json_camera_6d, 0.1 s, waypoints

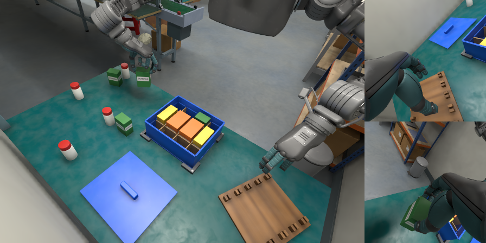R -159 -215 774, -9 66 74, 100 5 8, 51, tips 15 11 125, 23 77 125, 6 77 125, -10 41 58. L 263 112 537, -8 67 74, 82 -38 43, 70, tips 15 -4 124, 24 -89 126, 7 -89 126, -10 -40 66. Base. Camera 630, 8 -66 -74
{"right": {"position": [-0.159, -0.215, 0.774], "rotation": [-0.011, -0.748, 0.664, 0.996, 0.052, 0.076], "gripper": 0.051, "thumb": [0.015, 0.011, 0.125], "index": [0.023, 0.077, 0.125], "middle": [0.006, 0.077, 0.125], "ring": [-0.010, 0.041, 0.058]}, "left": {"position": [0.263, 0.112, 0.537], "rotation": [-0.569, -0.639, 0.517, 0.819, -0.380, 0.430], "gripper": 0.070, "thumb": [0.015, -0.004, 0.124], "index": [0.024, -0.089, 0.126], "middle": [0.007, -0.089, 0.126], "ring": [-0.010, -0.040, 0.066]}, "base": [0.000, 0.000, 0.000]}

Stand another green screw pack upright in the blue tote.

{"right": {"position": [-0.072, -0.173, 0.745], "rotation": [0.282, -0.700, 0.656, 0.955, 0.267, -0.126], "gripper": 0.037, "thumb": [0.015, 0.023, 0.124], "index": [0.023, 0.071, 0.124], "middle": [0.006, 0.071, 0.124], "ring": [-0.010, 0.042, 0.056]}, "left": {"position": [0.264, 0.112, 0.537], "rotation": [-0.569, -0.640, 0.517, 0.819, -0.380, 0.431], "gripper": 0.070, "thumb": [0.015, -0.004, 0.124], "index": [0.024, -0.089, 0.126], "middle": [0.007, -0.089, 0.126], "ring": [-0.010, -0.040, 0.066]}, "base": [0.000, 0.000, 0.001]}
